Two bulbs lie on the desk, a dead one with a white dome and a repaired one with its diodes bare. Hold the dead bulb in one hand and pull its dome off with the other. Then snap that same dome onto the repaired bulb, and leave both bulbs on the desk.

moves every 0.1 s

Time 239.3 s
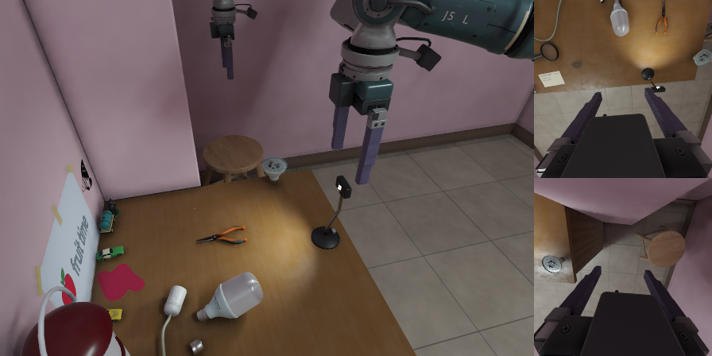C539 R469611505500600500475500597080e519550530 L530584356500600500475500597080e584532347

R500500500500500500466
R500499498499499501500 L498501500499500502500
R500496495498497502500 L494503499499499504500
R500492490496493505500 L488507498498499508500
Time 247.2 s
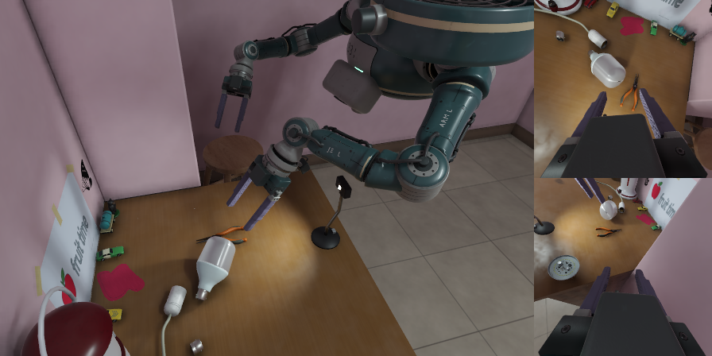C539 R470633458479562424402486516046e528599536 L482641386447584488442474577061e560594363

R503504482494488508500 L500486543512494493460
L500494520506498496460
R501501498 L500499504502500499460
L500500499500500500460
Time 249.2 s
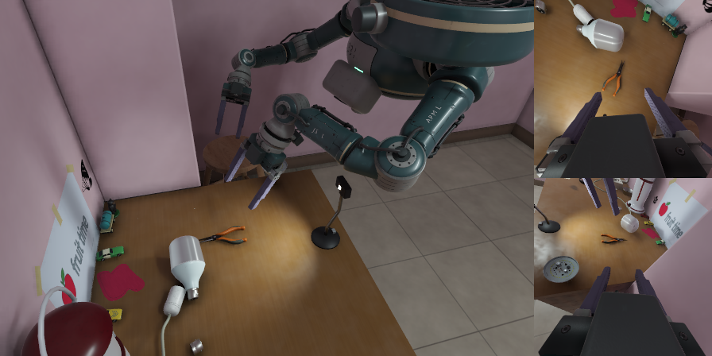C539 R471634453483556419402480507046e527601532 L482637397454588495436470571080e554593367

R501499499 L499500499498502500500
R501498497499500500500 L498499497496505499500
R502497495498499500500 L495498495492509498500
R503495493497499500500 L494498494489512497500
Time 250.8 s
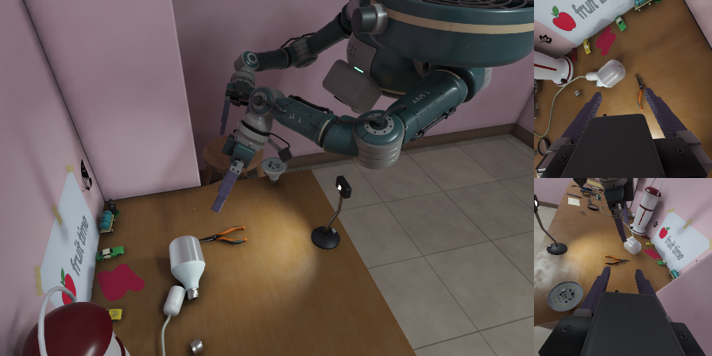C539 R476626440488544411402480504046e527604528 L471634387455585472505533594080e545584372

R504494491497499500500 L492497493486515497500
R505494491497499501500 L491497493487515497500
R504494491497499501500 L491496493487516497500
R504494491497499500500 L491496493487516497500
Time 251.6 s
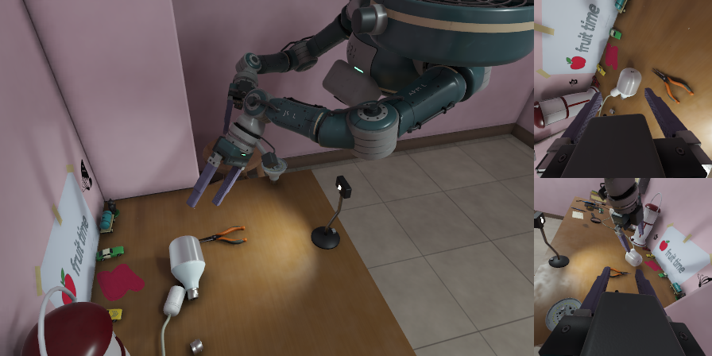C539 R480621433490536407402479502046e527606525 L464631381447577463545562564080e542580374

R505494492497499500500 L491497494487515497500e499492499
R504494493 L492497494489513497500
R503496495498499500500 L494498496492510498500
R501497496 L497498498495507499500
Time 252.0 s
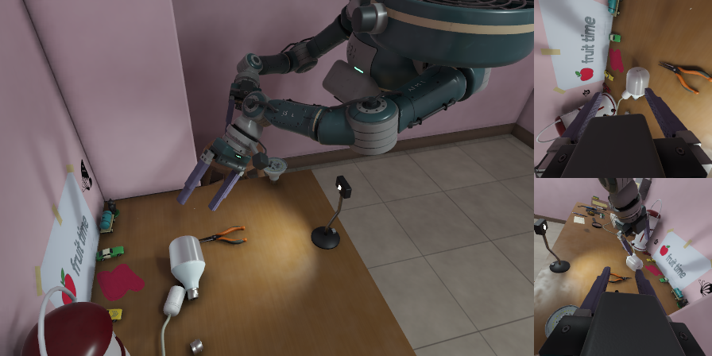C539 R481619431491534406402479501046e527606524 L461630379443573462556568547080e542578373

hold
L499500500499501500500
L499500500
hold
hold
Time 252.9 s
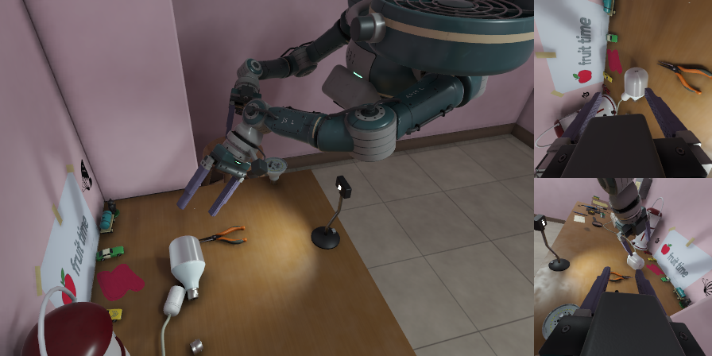C539 R481623430492533406402479501046e527610524 L461635379443573462557569545080e542581373

R500527500e501525500 L500527500e500525500
R500527500e501525499 L500527500e500525501
R500524500e501524500 L500524500e500524500
R500517500e499521501 L500517500e500520499
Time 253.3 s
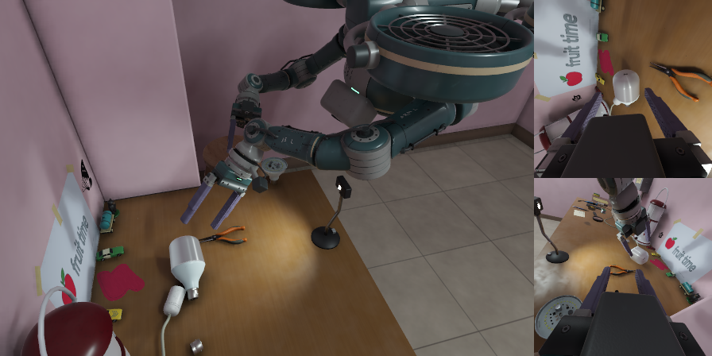C539 R481634430492533406402479501046e527620523 L461645379443573462557569545080e542591373

R500508500e498512501 Le500511499
hold
hold
hold
R500501500
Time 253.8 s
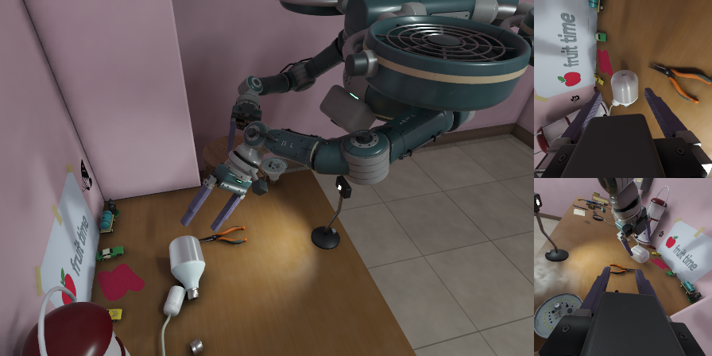C539 R481635430492533406402479501046e527623524 L461646379443573462557569545080e542594373

hold
L499503499
L498506498
L495511496
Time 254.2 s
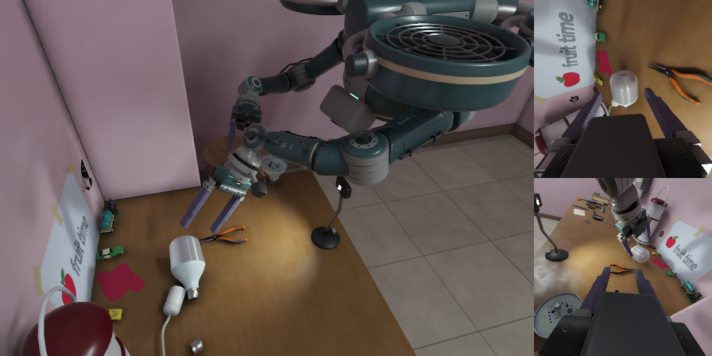C539 R481635430492533406402479501046e527623524 L460647378443573462557569545080e542594373

L491515493
L488518492
L487518491
L488517492
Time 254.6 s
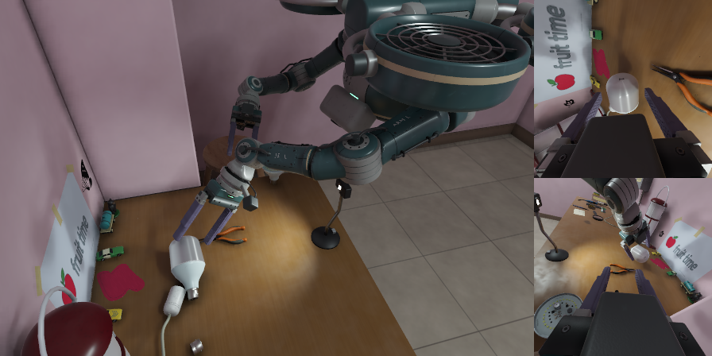C539 R481635430492533406402479501046e527623524 L455654375443573462558569545080e540597377

L488516492
L489514493
L490512494
L494508496
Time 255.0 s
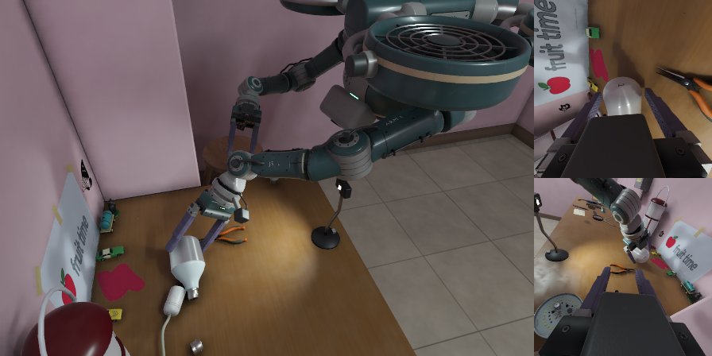C539 R481635430492533406402479501046e527623524 L451660372443573462557569545080e538600384

L497504498
hold
hold
L500500500500501500460
L500500500500500500460
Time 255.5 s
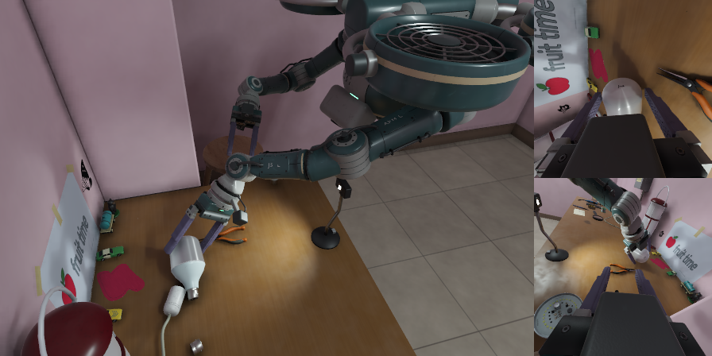C539 R481635430492533406402479501046e527623524 L451660372443573462558569544080e538601385

L500500500500500500460
L500500500500500500460
L500501500500500500460
L500501500500500500490
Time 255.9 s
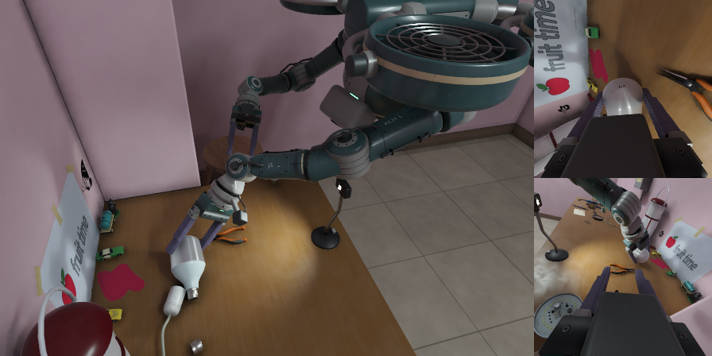C539 R481635430492533406402479501046e527623524 L451660372443573462557569544068e537601385

L500501500500500500490
L500501500500500500490
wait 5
L502497500
L504491501
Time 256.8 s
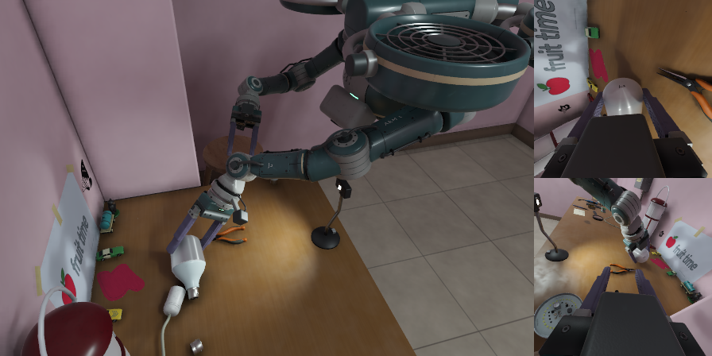C539 R481635430492533406402479501046e527623524 L451660372443573462558569544068e538601385

R500500499 L508481504502501501500
R500499497 L512475508505502502500
R501499495499499501500 L516472514510504503500
R502499493 L518472520514505505500
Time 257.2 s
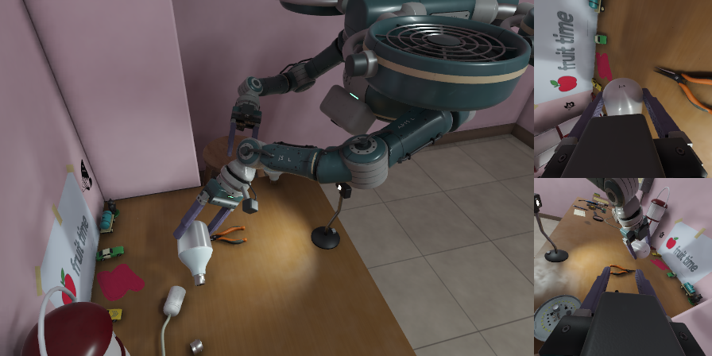C539 R481635429492533406402478501046e527623523 L457650377439574471557566549068e542597374

R502498492498500500500 L520473525517506506500
R502498492498500500500 L521473527518507507500e524491471
R502498492498499500500 L521473527518507507500
R502498491 L521473527519507507500
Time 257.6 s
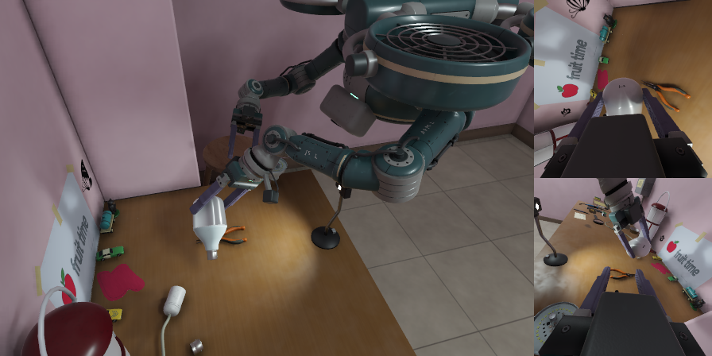C539 R482634426493530405402478500046e526624521 L465639387431572495556558559068e552594362

R502498491499499500500 L521472528520507507500
R502498492 L521472528519507507500
R502498492498500500500 L522472528519508507500
R502498491498500500500 L522472528519508507500
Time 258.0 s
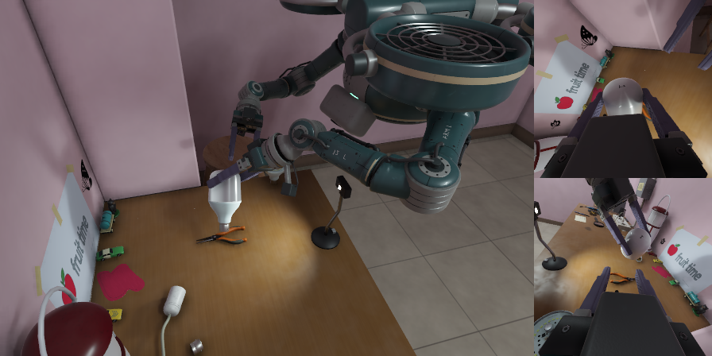C539 R483633422493529404402478500046e526624518 L474628398425563520557547567068e563593354

R502499491498499500500 L522471527519507507500
R502498491 L522471527519507507500
R502498492498499500500 L521471526519507507500
R502498492 L520473524518507507500
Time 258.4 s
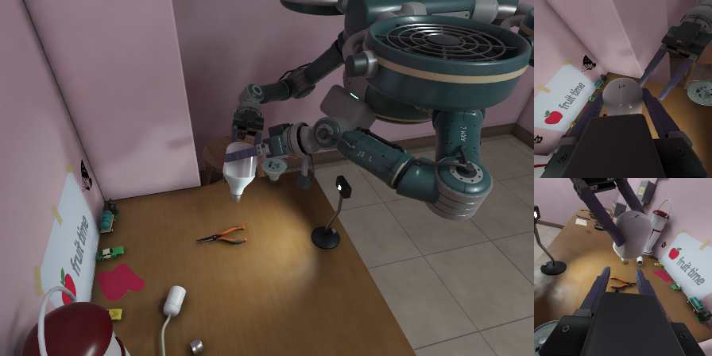C539 R484632419495526404402478499046e526625516 L483616408422548541560534572068e572592350

R501499494 L517477519514506506500
R501499496499500501500 L512484514510504504500
R501499498 L506492508
L502497503502501501500
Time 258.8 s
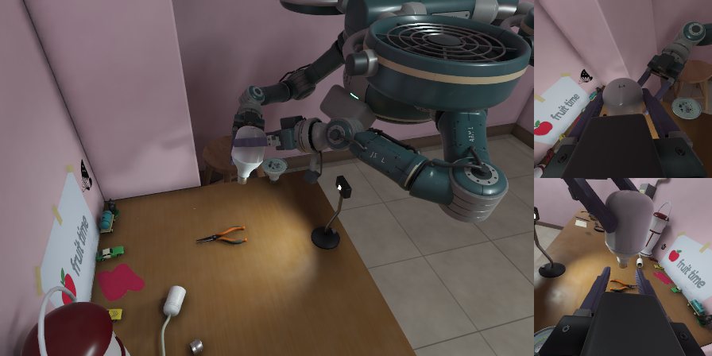C539 R484632417495525403403477500046e526625514 L487611413423538550562528573068e577592349

hold
hold
hold
R499502496
R499503490
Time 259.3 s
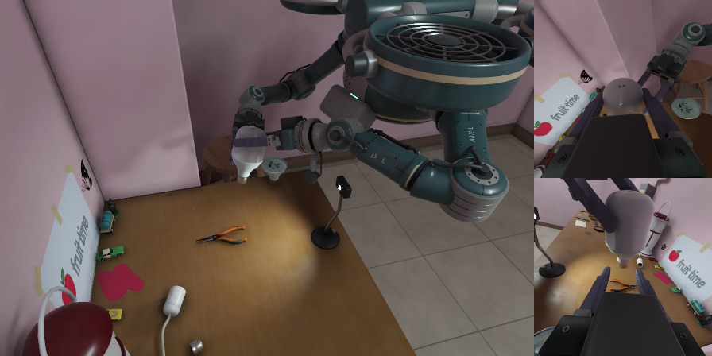C539 R484632417495525403403478500046e526625514 L487611413423538551562528573068e577591349

R499505481
R498506476
R498506476500500501500
R499505480500500501460
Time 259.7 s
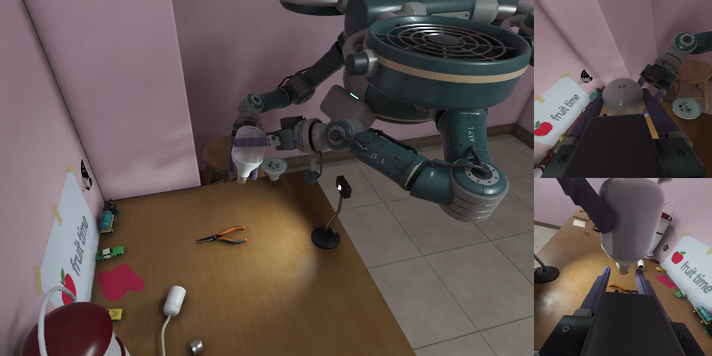C539 R484634408495525403403477499046e524625507 L487611413423538550562528573068e577592349

R499503487500500500460
R500502494500500500460
hold
R500500500
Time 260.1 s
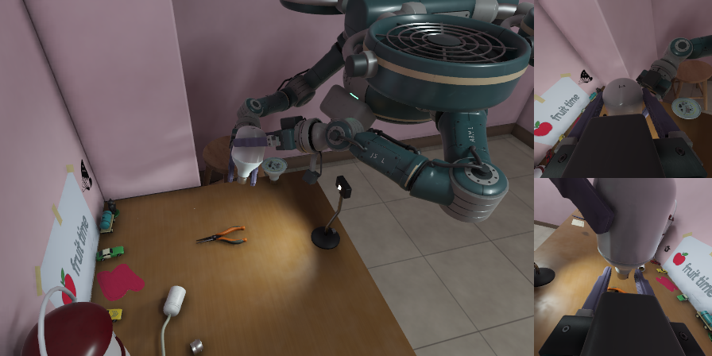C539 R483635405495525403403477499038e524625503 L487611413423538551562528573068e577591349

R500500500500500500462
hold
hold
hold
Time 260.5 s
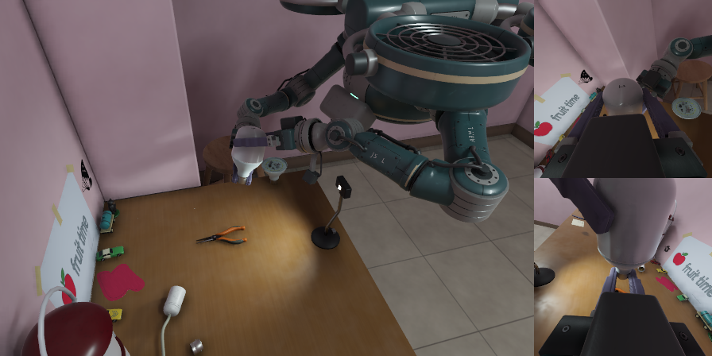C539 R483635405495525403403477499020e524625503 L487611413423538551562528573068e577591349

hold
L500498500
L500497501
L501494501
L502491502
